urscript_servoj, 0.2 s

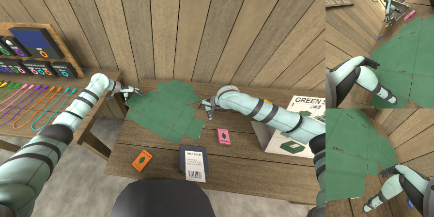R joints 50 63 -49 111 75 -82 59, 503 -234 95, -10 -13 -99, 93 33 -14, 81, tips 13 -10 103, 18 89 104, 3 90 105. L joints 53 36 -25 64 106 -78 -31, 616 181 93, 7 -16 -98, -41 89 -18, 81, tips 13 10 103, 18 -89 104, 3 -90 105. Torso joints 244. Base. Head 0 44. Camera 139 0 583, 63 0 -78, 0 -100 0
servoj([0.8709, 1.0928, -0.8485, 1.9289, 1.3080, -1.4227, 1.0277]) # right
rq_move(0) # right
set_thumb([0.013, -0.010, 0.103]) # right
set_index([0.018, 0.089, 0.104]) # right
set_middle([0.003, 0.090, 0.105]) # right
servoj([0.9209, 0.6318, -0.4300, 1.1153, 1.8563, -1.3692, -0.5405]) # left
rq_move(0) # left
set_thumb([0.013, 0.010, 0.103]) # left
set_index([0.018, -0.089, 0.104]) # left
set_middle([0.003, -0.090, 0.105]) # left
set_torso([0.244])
set_base([0.000, 0.000, 0.0000])
set_head([0.0007, 0.7663])

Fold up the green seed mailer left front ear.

servoj([0.8104, 1.0387, -0.8722, 1.8764, 1.1955, -1.3505, 0.9976]) # right
servoj([0.8914, 0.5833, -0.4225, 1.0347, 1.8275, -1.3216, -0.6489]) # left
set_middle([0.003, -0.089, 0.105]) # left
set_base([0.000, 0.000, -0.0001])
